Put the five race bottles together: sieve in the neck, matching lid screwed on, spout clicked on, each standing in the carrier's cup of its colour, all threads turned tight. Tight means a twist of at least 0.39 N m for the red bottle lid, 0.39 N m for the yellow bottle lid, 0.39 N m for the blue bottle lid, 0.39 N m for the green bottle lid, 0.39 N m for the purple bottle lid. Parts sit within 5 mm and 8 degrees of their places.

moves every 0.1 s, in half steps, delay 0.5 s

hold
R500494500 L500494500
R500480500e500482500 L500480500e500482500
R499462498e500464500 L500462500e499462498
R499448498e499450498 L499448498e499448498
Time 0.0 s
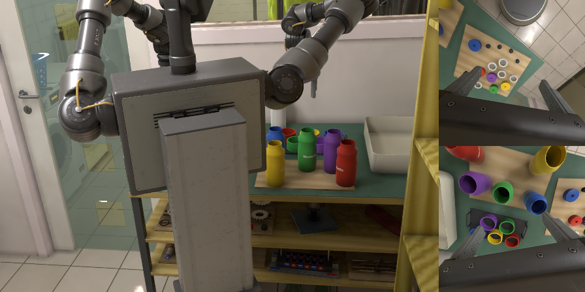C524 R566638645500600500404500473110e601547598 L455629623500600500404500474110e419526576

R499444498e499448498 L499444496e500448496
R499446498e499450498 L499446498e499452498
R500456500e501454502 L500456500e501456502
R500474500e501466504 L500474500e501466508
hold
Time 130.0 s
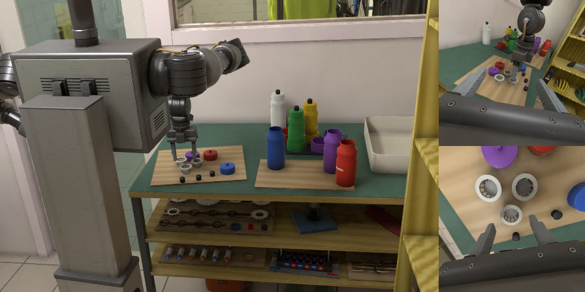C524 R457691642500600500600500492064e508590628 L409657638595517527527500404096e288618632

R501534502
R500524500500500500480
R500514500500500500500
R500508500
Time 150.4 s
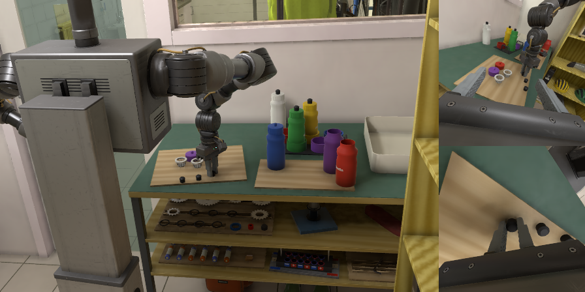C524 R483704634500600499434500425020e529597617 L409657638595517527527500404096e288618632

R550420508500406500500
R555432508497400499500
R556440510499396498500
R556444512500396500500e535454465
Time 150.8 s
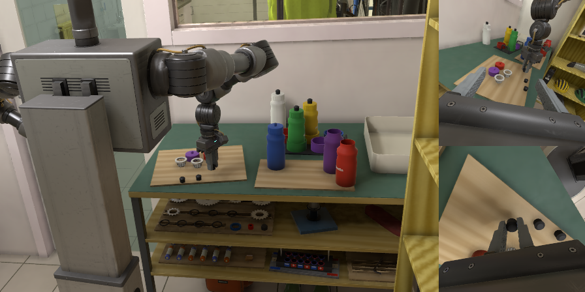C524 R485693634500600501443501418020e532586616 L409657638595517527527500404096e288618633

R556450510500394500500e537462462
R558454510500394500500e531468464
R558458510500392500500e528462463
R558458510500392500500
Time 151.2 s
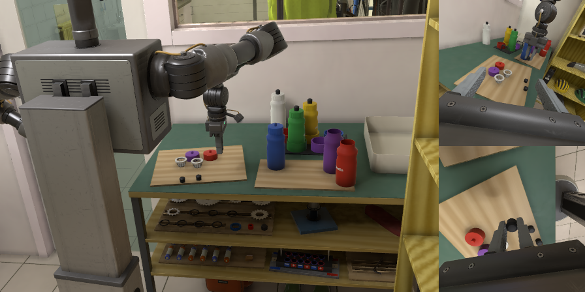C524 R495678635501600500502500400020e539572610 L409657638595517527527500404096e288618633

R556464510500392500500e528480463
R558464511500392500500e525486466
R558470511500392500500e521486470
R558474511499390498500e521492472
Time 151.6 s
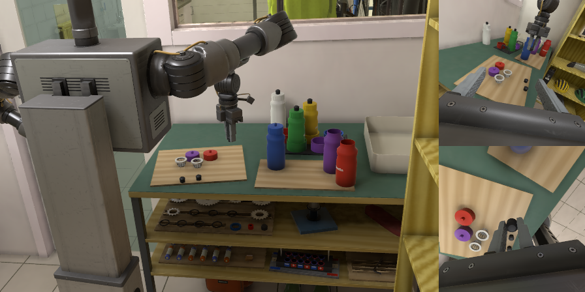C524 R505668637500600501566500424020e546565603 L409657638595517527527500404096e288618632

R558480510499390498500
R558482510500390500500
R558486511500390500500e516498476
R558488511502390499500e513500480
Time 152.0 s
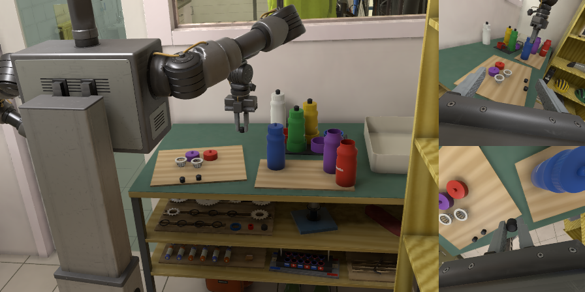C524 R516661639500600501599500485020e550561597 L409657638595517527527500404096e288618633

R558492510502390499500e509500486
R559494509500390500500e511504485
R553496509499400498500
R544498508499416498500
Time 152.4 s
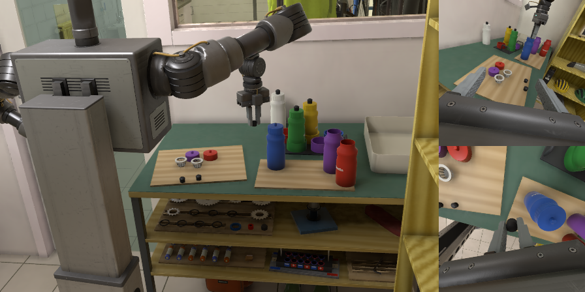C524 R528657641500600500584500554020e553560592 L409657638595517527527500404096e288618632

R531498507502438499500
R521498505500460500500
R509498501500480500500
hold
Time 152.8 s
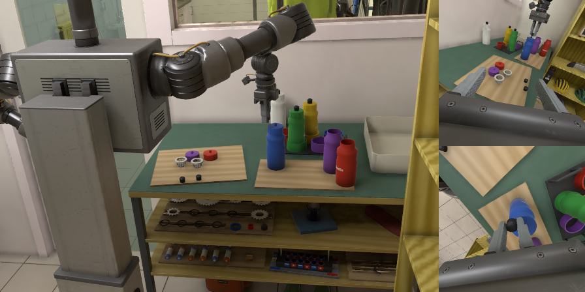C524 R539656643500600500527500596020e555561589 L409657638595517527527500404096e288618632

R500500500
hold
hold
R500510500
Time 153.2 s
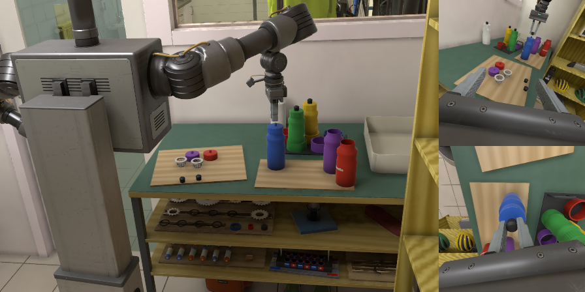C524 R545655644500600500490500599020e555560589 L409657638595517527527500404096e288618632

R500522500
R502528499
R500526500
R500524500
R499522498
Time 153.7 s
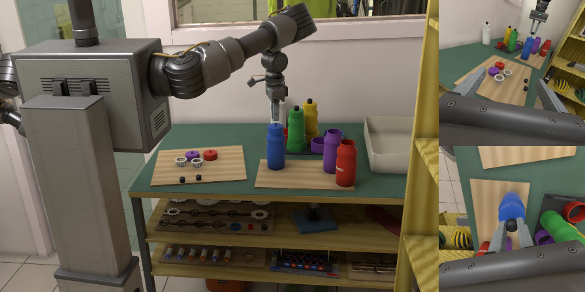C524 R545655644500600500488500599020e555560589 L409657638595517527527500404096e288618632

R499522498
R502526499
R502528499
R504526499
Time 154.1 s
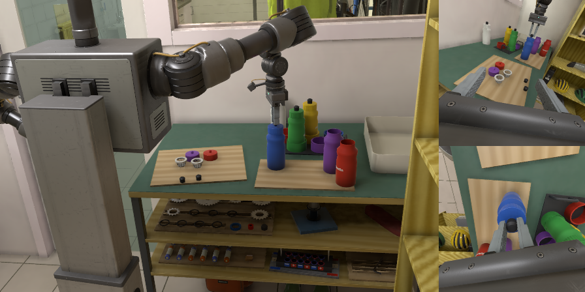C524 R545660644500600500488500599020e555563590 L409657638595517527527500404096e288618632

R504512499
R504500499
R502498499
hold
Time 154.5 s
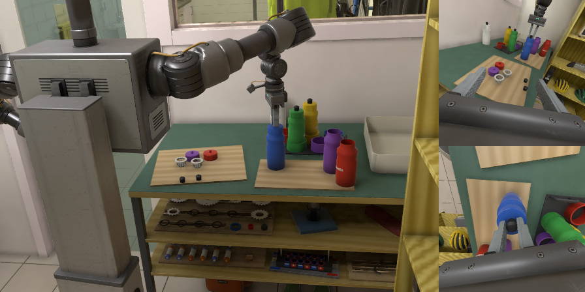C524 R545661644501600501488499599020e555564591 L408657638595517527527501404096e288618632

hold
hold
hold
hold
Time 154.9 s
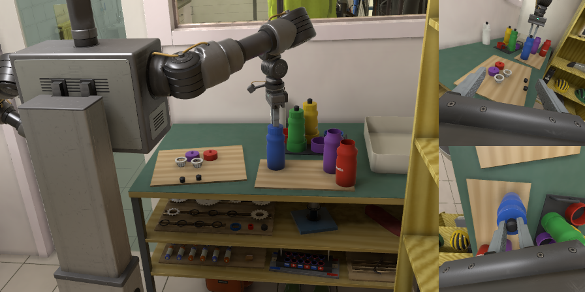C524 R545661644500600501488499599020e555564590 L409657638595517527527500404096e288618632

R501500502500500500540
R500500500500500500540
R500498500500500500540
R499498498500500500537
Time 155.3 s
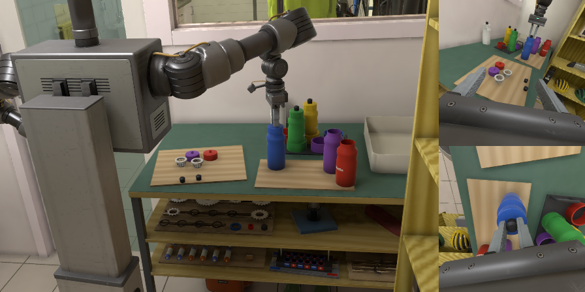C524 R545661644500600500488500599020e555564590 L409657638595517527527500404096e288618632

hold
hold
hold
hold
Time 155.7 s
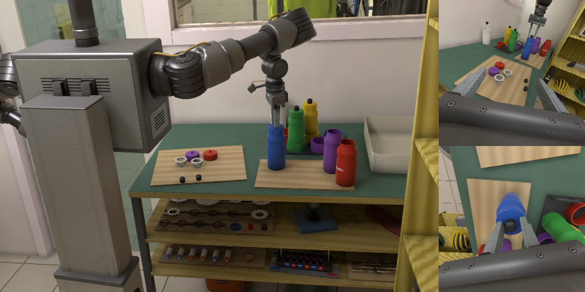C524 R545661644500600500488500599046e555563590 L409657638595517527527500404096e288618632

R500502500
R500510500
R502520499497500499500
R502526499
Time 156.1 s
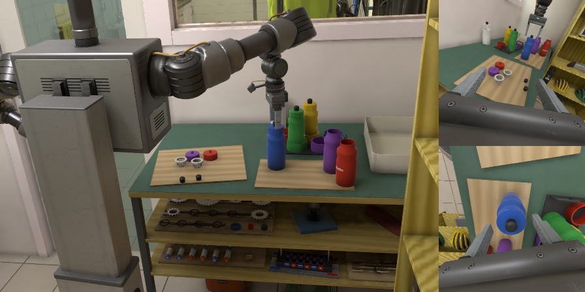C524 R545661644500600500488500599075e555563590 L409657638595517527527500404096e288618632

R500526500500498500460
R498518501500498500460
R500512500500500500460
R500504500500500500460
R500502500502500499460
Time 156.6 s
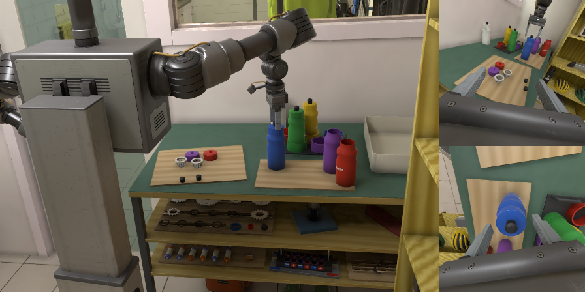C524 R545663644500600499488501599075e555565591 L409657638595517527527500404096e288618632

R500502500500500500490
R500502500500500500490
R500502500500500500490
hold
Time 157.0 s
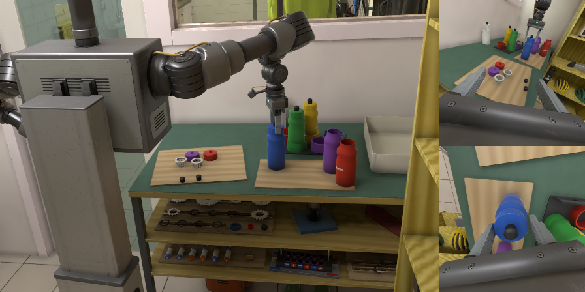C524 R545666644500600499488501599058e555567592 L409657638595517527527500404096e288618632

hold
hold
hold
R501490502 L515500500
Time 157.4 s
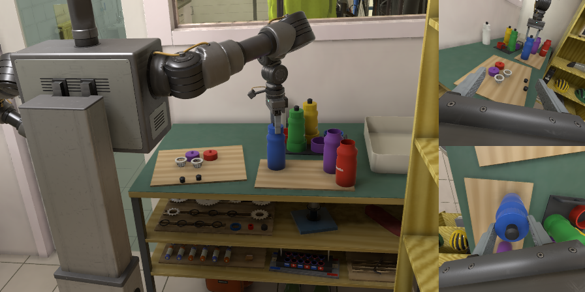C524 R545666644500600500487500599057e555567592 L409657638595517527527500404096e288618632

R498474501 L533500502500504500500
R481454501500492500500 L567500506500510500500
R458444497500482500500 L595500508500514500500
R425442495500468500500 L623500507500516500500e610522571
R396448494501458502500 L640502507498518501500
R379454492501450502500 L648500510500520500500
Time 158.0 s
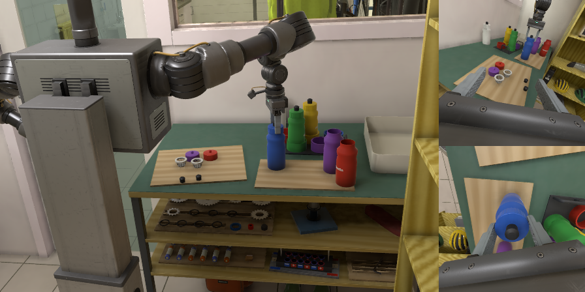C524 R545665644501600500488500599057e555566591 L410657638595517527527500404096e290619634

R374458492498448501500e459458538 L648500510500522500500
R372456492498446501500e450456543 L646500509500522500500
R374456492498448501500e445456545 L643500508500520500500
R387462491499452503500e447464540 L632500508501518502500
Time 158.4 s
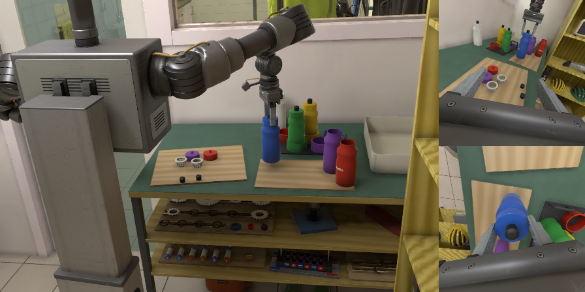C524 R535655644501600500474500596057e553559592 L429657639597517518518500402096e309623646

R405468492501460502500 L617498508501516502500
R431476495501470502500 L586500505501512502500
R455484496500482500500 L555502502498508501500
R478492498498492501500 L524502501
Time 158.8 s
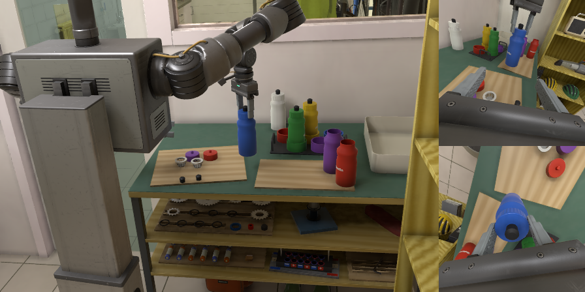C524 R512647643501600500442500582057e544551600 L458658641599517504504500400096e336623655

hold
L498500501
R502500499500500500500
R502500499
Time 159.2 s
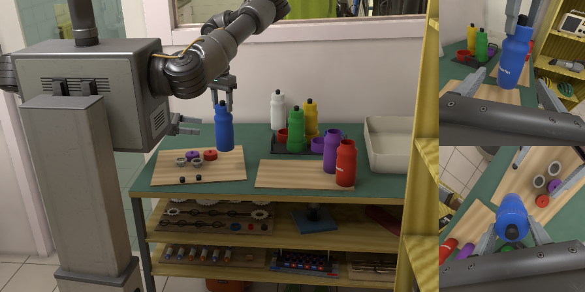C524 R495641641500600500424500565057e537546605 L479658642598517494494500400096e353622657

L508502499
L522504500503500501500
L544508498
L567510495e567506491
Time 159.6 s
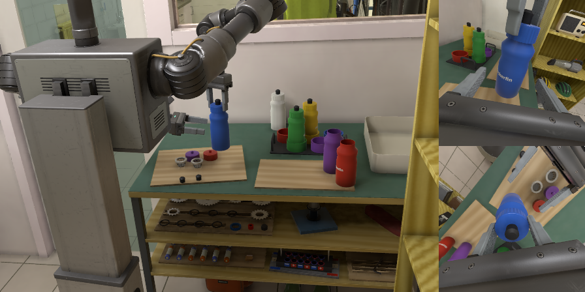C524 R493641641500600500423500563057e536546606 L481658642598517493493499400096e355622657

L572514493e572508487
L558510494
L535506497500500500466
L517502500
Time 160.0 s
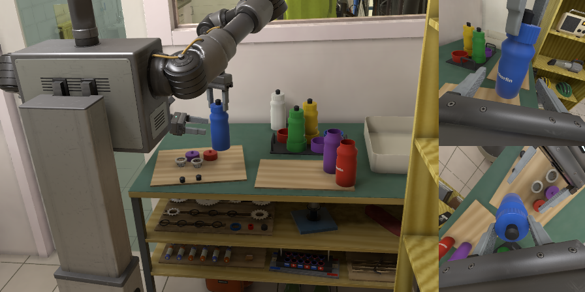C524 R493641641500600500423500563057e536546606 L483658642598518493493500400096e358622656

L504502500
hold
hold
hold
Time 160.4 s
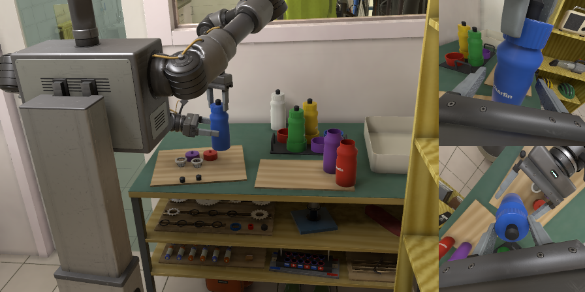C524 R493641641500600500423500563057e536546606 L495660641598518493493501400096e370624654

hold
hold
hold
R497498499500522500500
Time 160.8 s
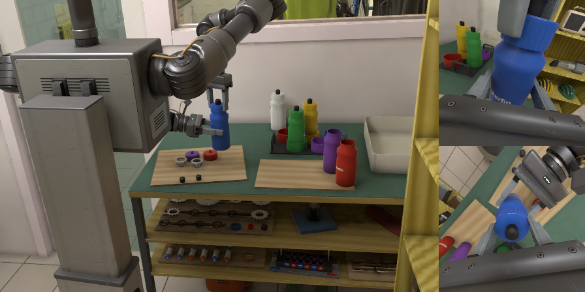C524 R493641642500600500423500563057e536546606 L497661641598517493492501400067e371624654

R497498499500550500500
R497500499500584500500
R499500498500604500500
R499500498498618501500e503508501
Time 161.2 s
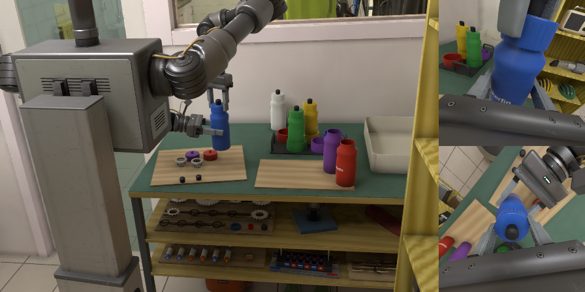C524 R493641642500600500423500563057e536546606 L497661641598518493492501400067e371624654

R500500500498622501500
R499500498500622500500
R499500498500622500500
R499500498500622500500
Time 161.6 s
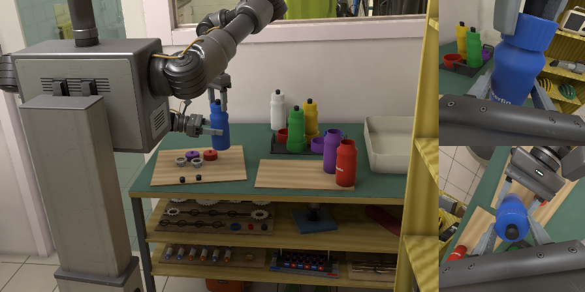C524 R493641642500600501451500587057e537548606 L497661641598517493492501400067e370624654

R500500500498622501500e503506501
R500500500498622501500e496488500
R499498498500622500500e495484498
R499498498500622500500
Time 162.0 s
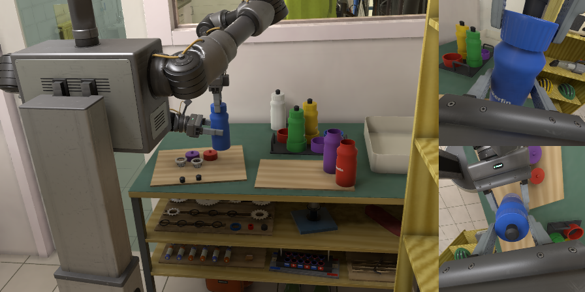C524 R493641642500600501528499596057e538550606 L497661641598517493492501400067e371624654

R499498496500622500500
R501500497498622501500e504510500
R501500497498622501500e502500499
R501500497498622501500e496488500
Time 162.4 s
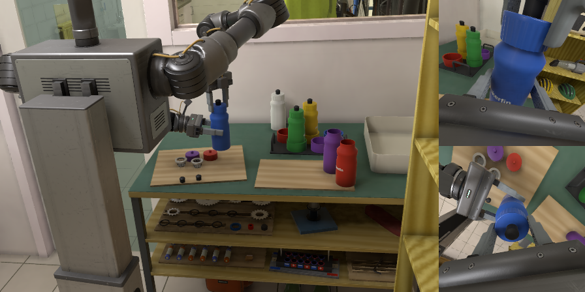C524 R493641642500600501588500547057e537549606 L497661641598518493492501400067e371624654

R499500496498622501500
R499500496498622501500e498500501
R499500496498620501500
R499500498498622501500
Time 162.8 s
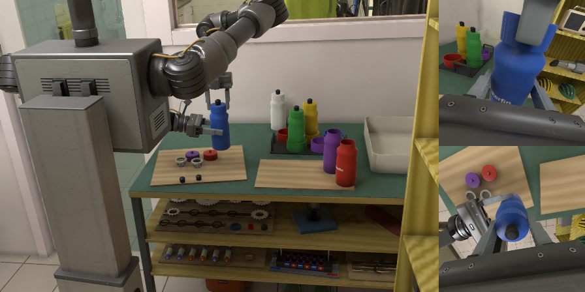C524 R493641642500600501595500469057e538551606 L497661641598518493492501400067e371624654

R499500498498622501500e498496501
R499500496498618501500e494488500
R499498496498612501500
R497498497498588501500e500500500
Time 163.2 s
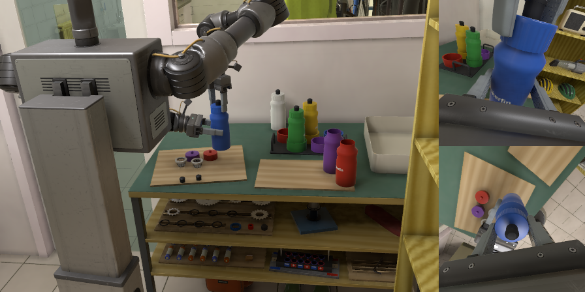C524 R493641642500600501544501410057e538550606 L497661641598518493492501400067e371624654

R499498496498562501500
R499500498498540501500
R499500498498528501500
R499500498498518501500
